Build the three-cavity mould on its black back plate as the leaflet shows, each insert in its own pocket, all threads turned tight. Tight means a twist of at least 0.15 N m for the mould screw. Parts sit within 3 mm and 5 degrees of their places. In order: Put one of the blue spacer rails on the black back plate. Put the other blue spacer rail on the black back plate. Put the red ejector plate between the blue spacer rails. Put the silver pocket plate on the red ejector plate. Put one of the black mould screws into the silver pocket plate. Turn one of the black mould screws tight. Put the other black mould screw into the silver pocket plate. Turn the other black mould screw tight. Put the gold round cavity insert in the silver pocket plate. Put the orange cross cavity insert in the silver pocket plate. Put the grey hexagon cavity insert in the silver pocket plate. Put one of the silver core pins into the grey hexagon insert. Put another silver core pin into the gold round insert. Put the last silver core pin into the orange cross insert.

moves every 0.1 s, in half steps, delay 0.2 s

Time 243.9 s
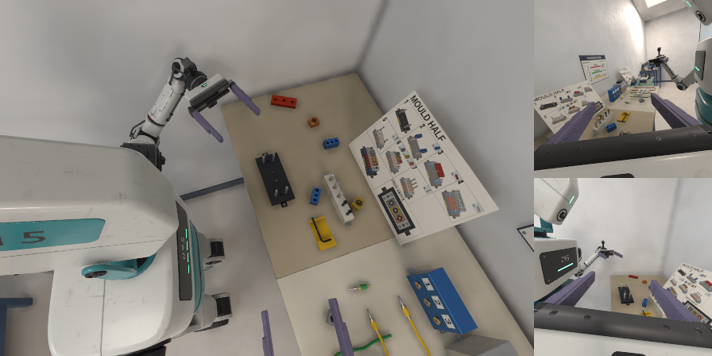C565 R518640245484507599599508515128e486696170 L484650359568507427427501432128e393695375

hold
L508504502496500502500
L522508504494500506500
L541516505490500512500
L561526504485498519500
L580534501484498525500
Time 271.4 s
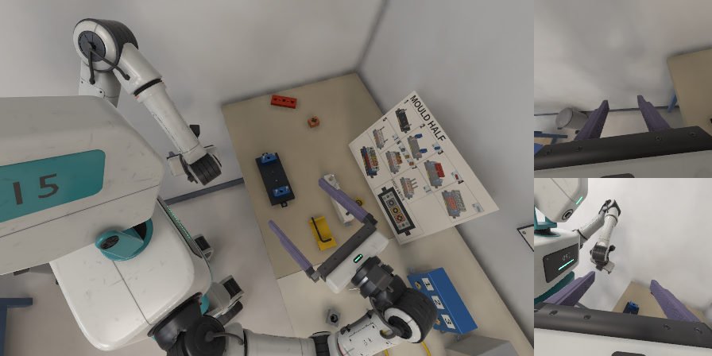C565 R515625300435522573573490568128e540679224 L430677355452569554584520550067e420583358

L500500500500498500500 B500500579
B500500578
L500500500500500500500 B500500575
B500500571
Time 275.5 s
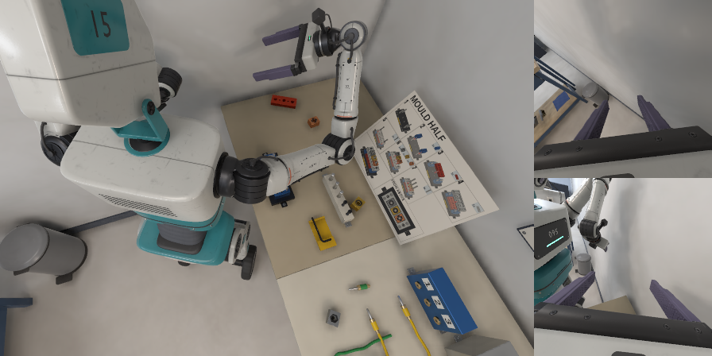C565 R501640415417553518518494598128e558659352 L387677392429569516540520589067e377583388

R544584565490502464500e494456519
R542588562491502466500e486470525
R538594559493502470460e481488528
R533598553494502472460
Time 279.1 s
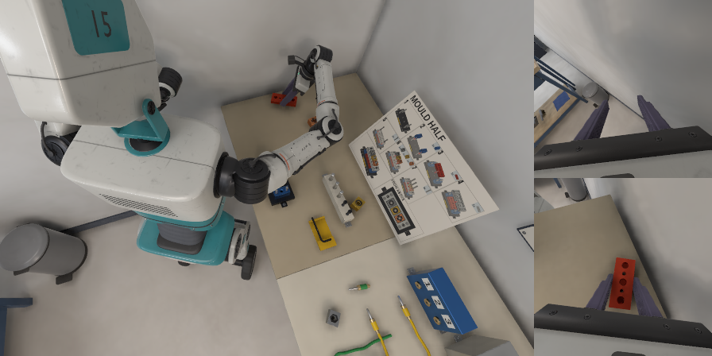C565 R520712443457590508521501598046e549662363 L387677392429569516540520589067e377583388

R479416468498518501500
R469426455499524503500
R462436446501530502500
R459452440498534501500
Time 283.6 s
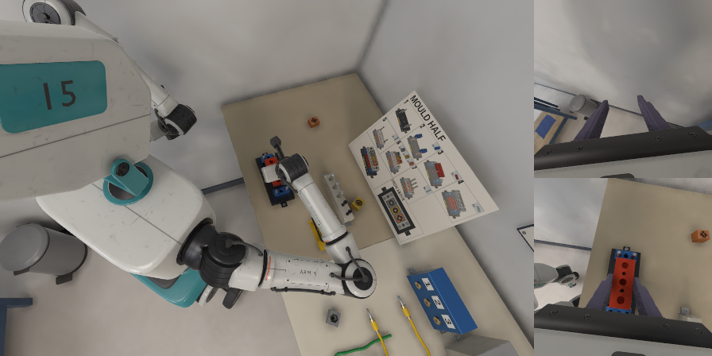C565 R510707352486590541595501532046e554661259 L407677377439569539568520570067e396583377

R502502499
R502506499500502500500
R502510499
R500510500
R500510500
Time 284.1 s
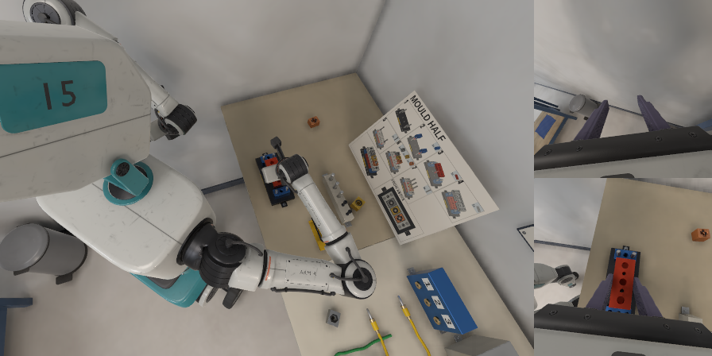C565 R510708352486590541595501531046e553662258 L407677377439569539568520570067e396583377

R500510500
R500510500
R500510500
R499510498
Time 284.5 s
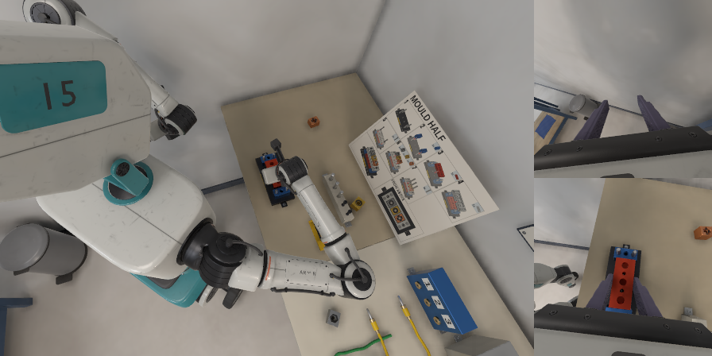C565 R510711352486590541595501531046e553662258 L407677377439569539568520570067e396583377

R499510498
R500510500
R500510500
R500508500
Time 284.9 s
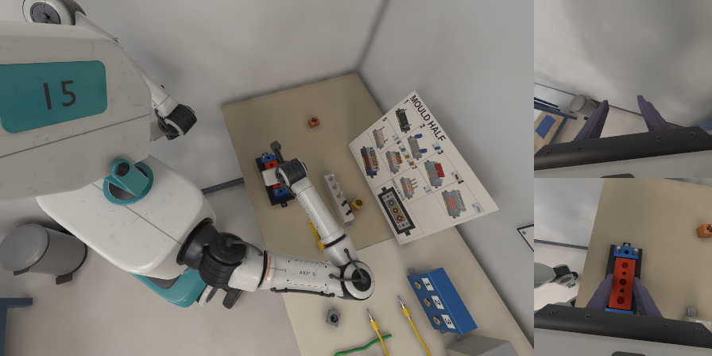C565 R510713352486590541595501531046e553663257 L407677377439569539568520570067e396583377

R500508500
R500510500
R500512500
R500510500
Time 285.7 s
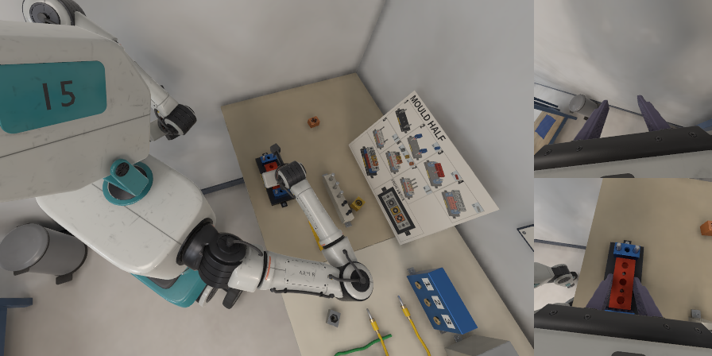C565 R510716352486590541595501531046e553664257 L407677377439569539568520570067e396584377

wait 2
R501480502
R501460502501500502500
R500458500
R499470498
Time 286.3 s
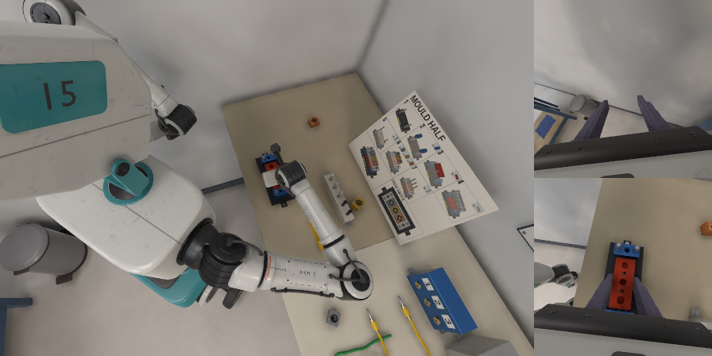C565 R510712352485590541595501531046e553663258 L407677377439569539568520570067e396583377

R500482500
hold
hold
hold
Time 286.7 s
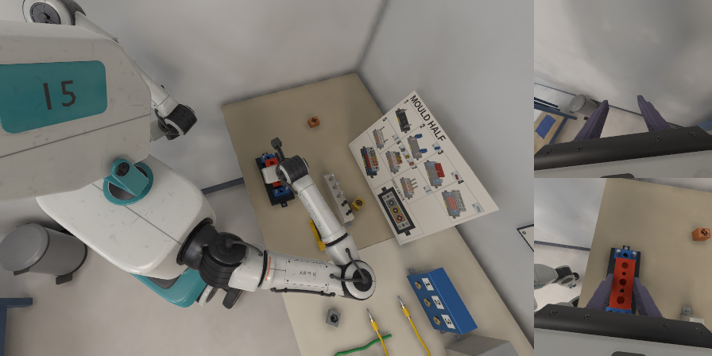C565 R510707352485590542595501531046e553662258 L407677377439569539568520570067e396583377

R500498500
R500494500
R500496500502500499500
R500504500
R500510500
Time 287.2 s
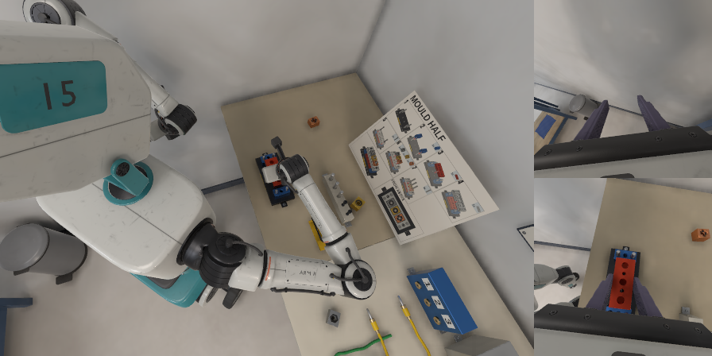C565 R510707352486590542595501531046e553662258 L407677377439569539568520570067e396583377

R500510500
R500510500
R502510499
R502510499
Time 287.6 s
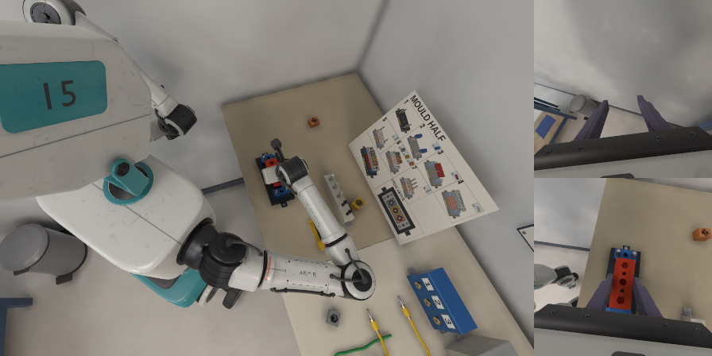C565 R510710352486590542595501531046e553662258 L407677377439569539568520570067e396583377

R499510498
R499510498
R500510500
R501510502
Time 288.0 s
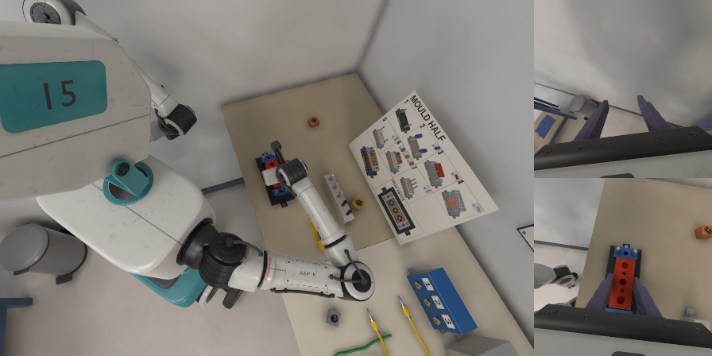C565 R510712352486590542595501531046e553663257 L407677377439569539568520570067e396583377

R500510500
R499508498
R500508500
R501512502
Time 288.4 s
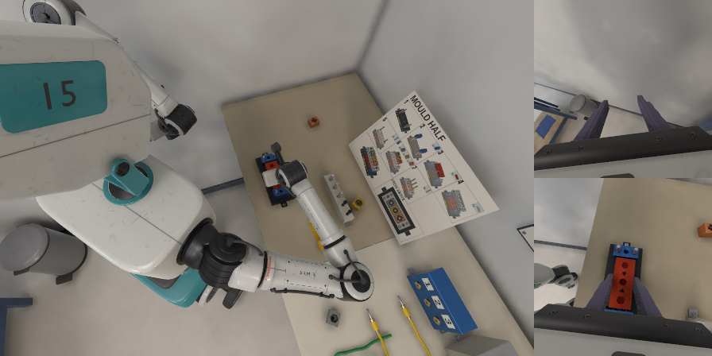C565 R510714352486590542595501531046e553664257 L407677377439569539568520570067e396583377

R501510502
hold
R501502502500500500500
hold
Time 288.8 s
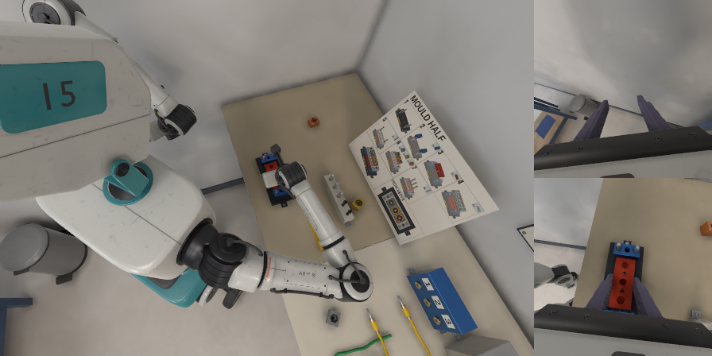C565 R510716352486590542595501531046e552664257 L406677377439569539568520570067e396583377

hold
R500500500
hold
hold
hold
R500500500500500500510
R501500502500500500509
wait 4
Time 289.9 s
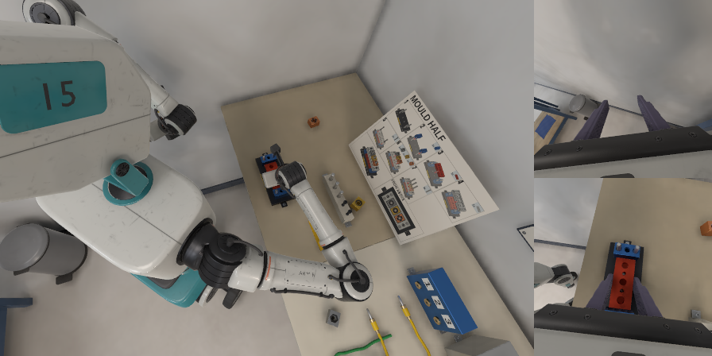C565 R510716352486590542595500531055e552664257 L407677377439569539568520570067e396583377

hold
hold
R500488500
R500470500
R500450500
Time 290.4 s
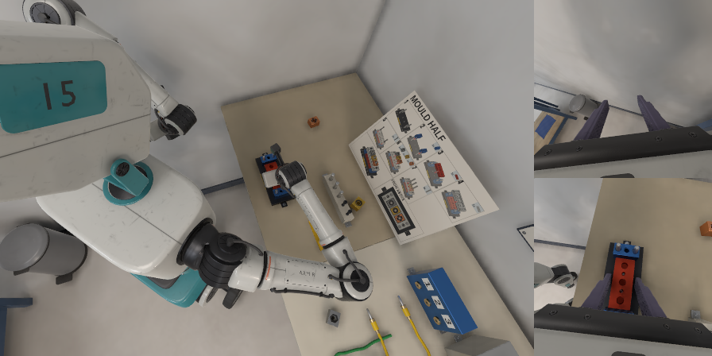C565 R510714352486590542595501532055e553664257 L407677377439569539568520570067e396583377

R500436500
R500434500
R500440500
R500456500
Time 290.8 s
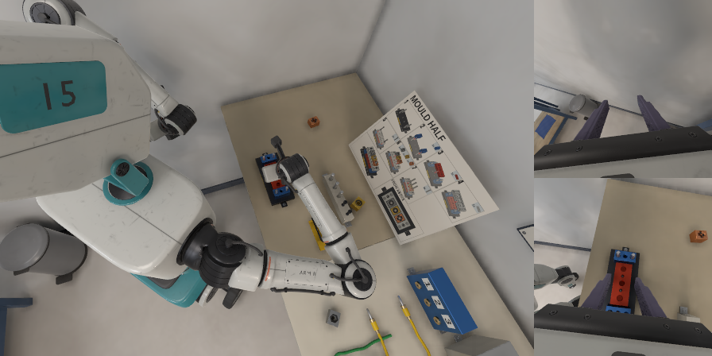C565 R510701352486590542595500531055e554661259 L407677377439569539568520570067e396583377

R500474500
R500488500
hold
hold
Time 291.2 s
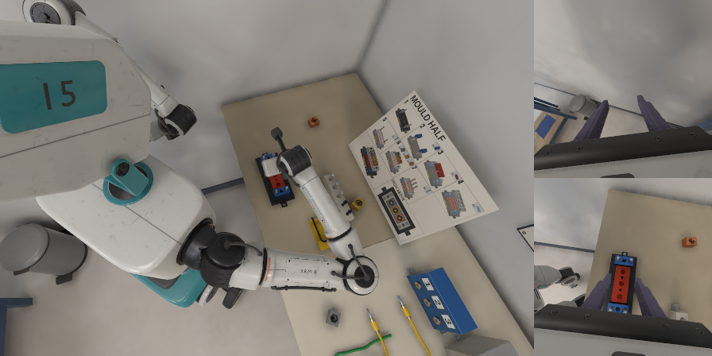C565 R510695352486590542595500531055e554659261 L407677377439569539568520570067e396583377

R513500500499504498500
R531500499498510496525
R550498496497518495500
R566498492496526493500
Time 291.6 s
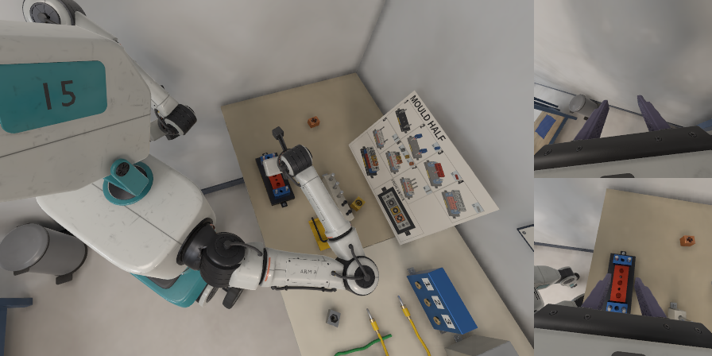C565 R515695352489590541596499526058e554658261 L407677377439569539568520570067e396583377

R579496487496530493500
R588492482496534493500
R591490479495536491500
R592488476497536490500
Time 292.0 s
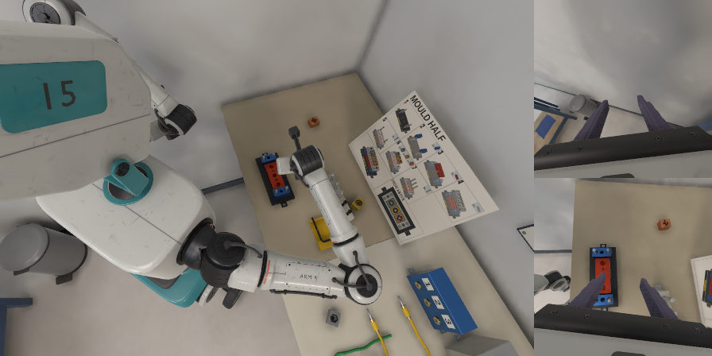C565 R530694349502592540600495506080e554655255 L407677377439569539568520570067e396583377

R590486470498536492500
R588484465498536492500
R584484462498536492500
R585482459498536492500
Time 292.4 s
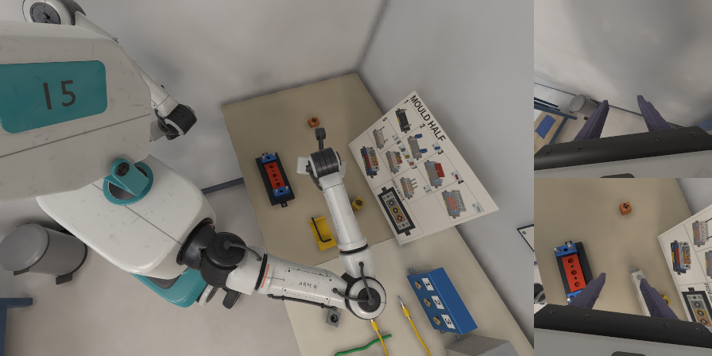C565 R552691341520592535596489475080e554651248 L407677377439569539568520570067e396583377

R582480454501536493500
R580480450501538493500
R577482445501538493500
R572480444502536495500
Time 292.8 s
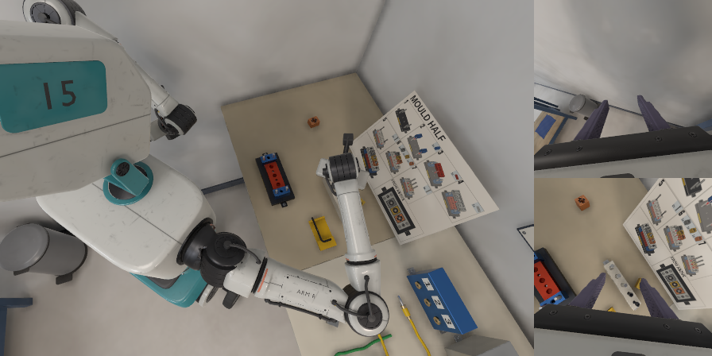C565 R570686331533590527585484449080e552647241 L407677377439569539568520570067e396583377

R570480440502536495500
R567480435502536495500
R564480432502536495500
R560480430503536494500
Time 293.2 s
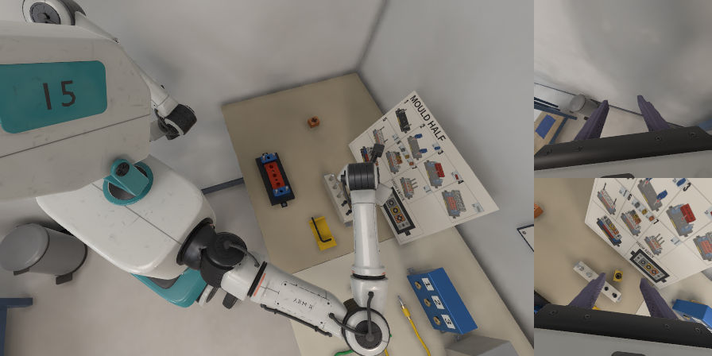C565 R584683318542589519570483430080e549643233 L407677377439569539568520570067e396583377

R556482427504536495500
R553484424503536496500
R549484422503536496500
R545486419504536495500e479484468
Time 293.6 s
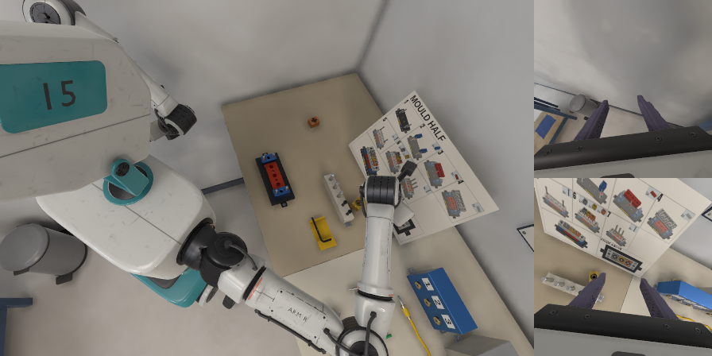C565 R596678302548587509547483413080e544638226 L407677377439569539568520570067e396583377

R542486417504536495500
R538488414505536497500
R531492413505536497500
R525492412505538497500
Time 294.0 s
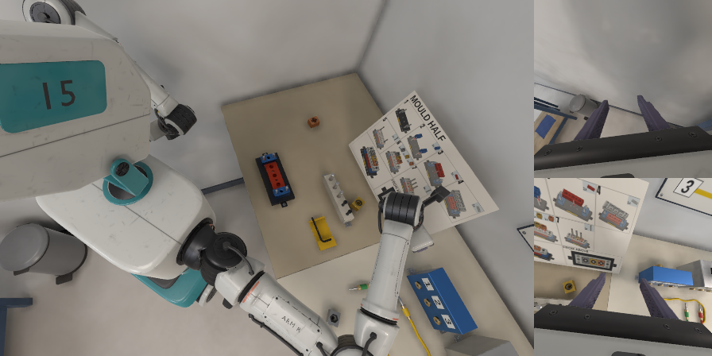C565 R606675281552586497518486403080e539634218 L407677377439569539568520570067e396583377

R522496409505538497500
R519500408505536497500
R515502408505536497500
R510504408506536499500
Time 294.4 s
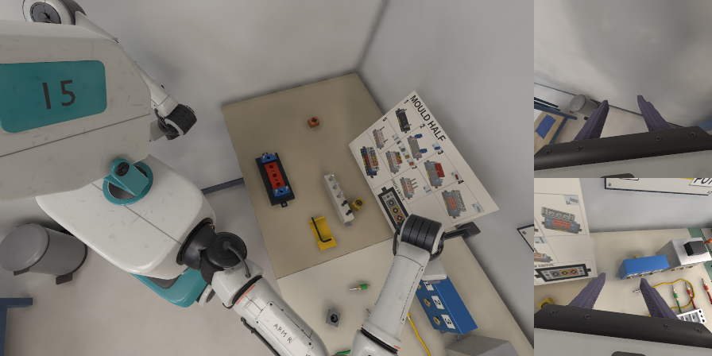C565 R611675261551585486489491401080e532629212 L407677377439569539568520570067e396583377

R504506410506536499500
R499508410504536500500e473496478
R495512410504536500500
R492516409507536501500
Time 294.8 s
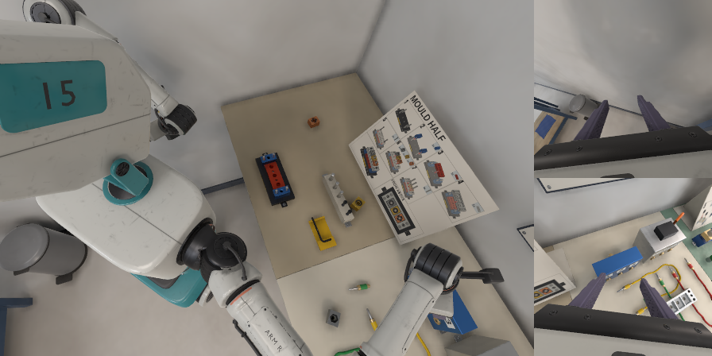C565 R611676243547585478466495406080e525627207 L407677377439569539568520570067e396583377

R486520410507536501500
R482524410505536502500
R477528415505536502500
R474530417505536502500e473502483
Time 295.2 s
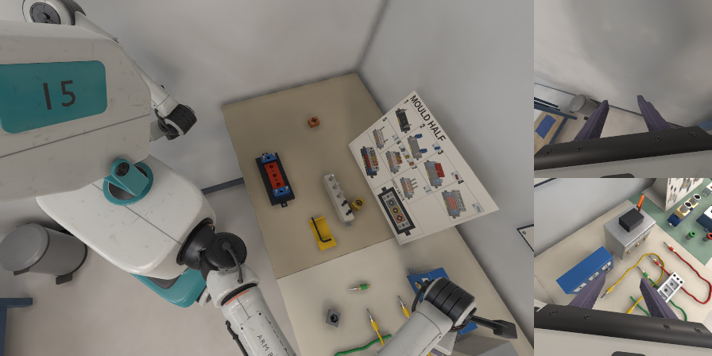C565 R608681223539587470441499419080e519625203 L407677377439569539568520570067e396583377

R467534418505536502500e473506483
R463538418506536503500e474506485
R459544422506536503500
R456548426505536504500
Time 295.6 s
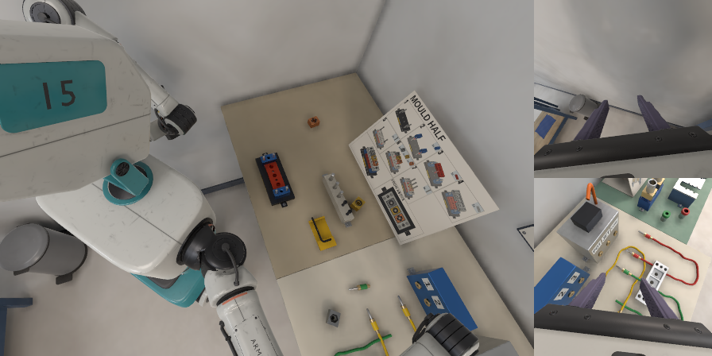C565 R601688205529589465421502439080e513626199 L407677377439569539568520570067e396584377

R452552431505536504500
R448554437506534506500
R456550451505528504500
R469542467502520504500e492516493
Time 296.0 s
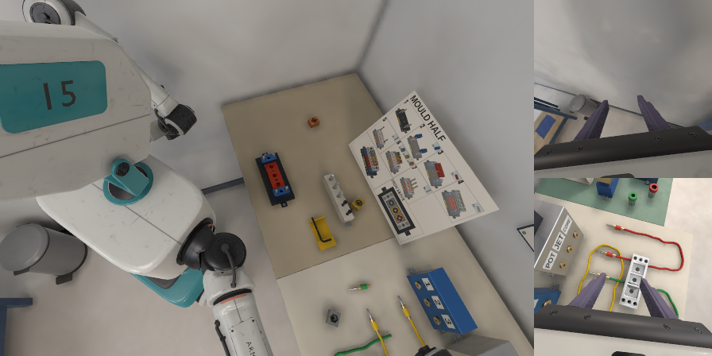C565 R589701188515592463406501465080e508626197 L407677377439569539568520570067e396584377

R484524483501510502500e495512496
R495508496
hold
hold
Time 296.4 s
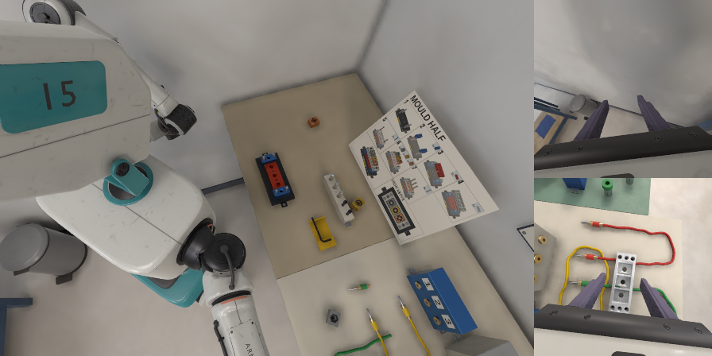C565 R586706185512592463404500471080e506628196 L407677377439569539568520570067e396584377

R500504500
R500510500
R501510502
hold
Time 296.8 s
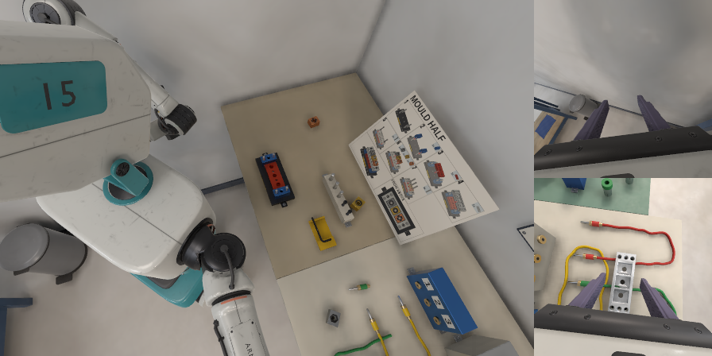C565 R586707185512592463404500471080e507628196 L407677377439569539568520570067e396583377

R500500500
hold
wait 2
R499510498
R497520499
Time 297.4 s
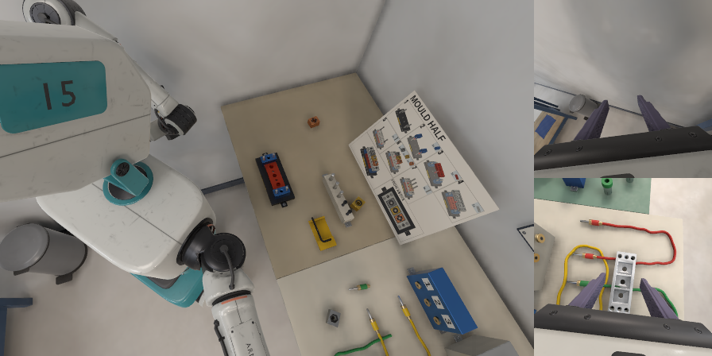C565 R586707185512592463404500471080e507628196 L407677377439569539568520570067e396583377

R497524499
R497524499
R499532498
R500536500501500502465
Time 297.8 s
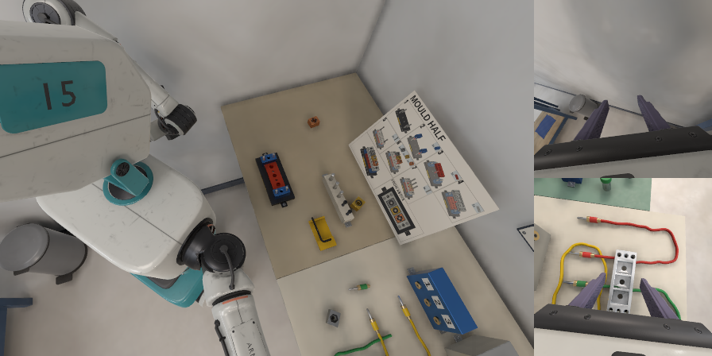C565 R586712185511592463404500471080e507629196 L407677377439569539568520570067e396583377

R500526500
R500512500
R500504500
hold
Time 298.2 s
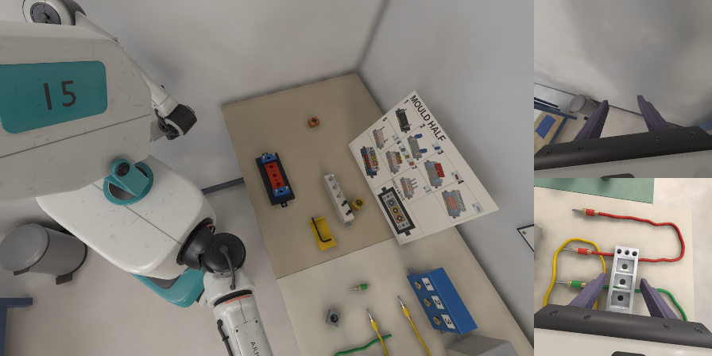C565 R586718185511592463404500471063e509631196 L407677377439569539568520570067e396583377

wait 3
R504488500
R514472504500498500500e505502502
R531458515500492500500
R544452531500486500500
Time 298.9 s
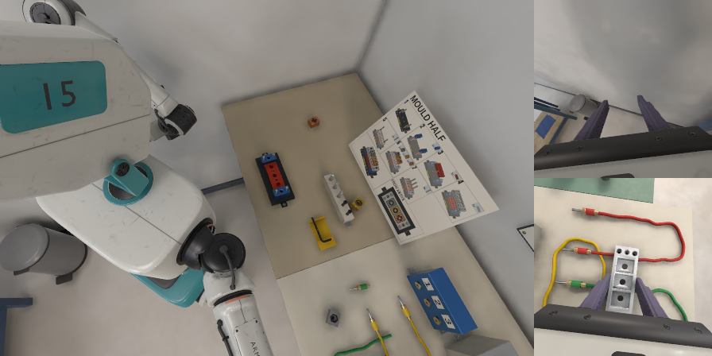C565 R587716185511592463404500471057e509631196 L407677377439569539568520570067e396584377

R540454549500476500500
R527460563499466498500
R512466566499464498500
R504472566500464500500e491498496
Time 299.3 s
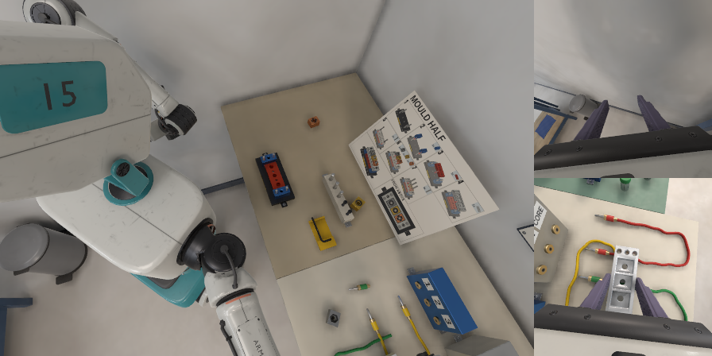C565 R595707193516593466410499457057e512629198 L407677377439569539568520570067e396583377

R497478567500464500500e491500496
R494480569500464500500e488498495
R488482567500464500500
R486484567501464502500
